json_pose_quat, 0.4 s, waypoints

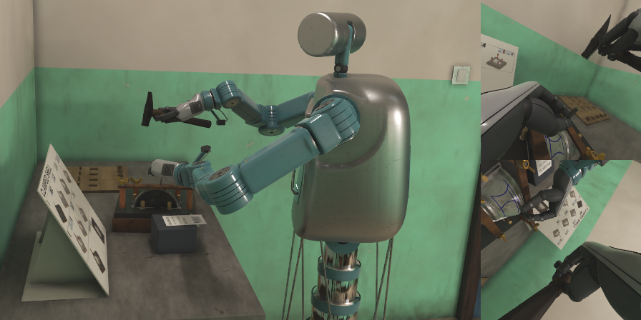R 588 -104 1156, 94 -21 -28, 19 98 -9, 0, tips -7 44 117, 20 46 120, 10 64 127. L 552 -29 1003, 26 -87 -42, -96 -21 -17, 2, tips 16 -39 124, 22 -56 126, 4 -56 126. Base. Camera 41 1708 1535, 15 -95 -26, -98 -17 6
{"right": {"position": [0.588, -0.104, 1.156], "rotation": [0.591, 0.048, 0.800, -0.095], "gripper": 0.000, "thumb": [-0.007, 0.044, 0.117], "index": [0.020, 0.046, 0.120], "middle": [0.010, 0.064, 0.127]}, "left": {"position": [0.552, -0.029, 1.003], "rotation": [0.279, 0.626, -0.563, 0.462], "gripper": 0.002, "thumb": [0.016, -0.039, 0.124], "index": [0.022, -0.056, 0.126], "middle": [0.004, -0.056, 0.126]}, "base": [0.000, 0.000, 0.000]}

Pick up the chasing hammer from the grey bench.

{"right": {"position": [0.598, -0.123, 1.144], "rotation": [0.544, 0.172, 0.821, -0.025], "thumb": [0.017, 0.060, 0.113], "index": [0.020, 0.042, 0.118], "middle": [0.006, 0.046, 0.119]}, "left": {"gripper": 0.000, "thumb": [0.018, -0.060, 0.115], "index": [0.021, -0.043, 0.121], "middle": [0.004, -0.049, 0.122]}}
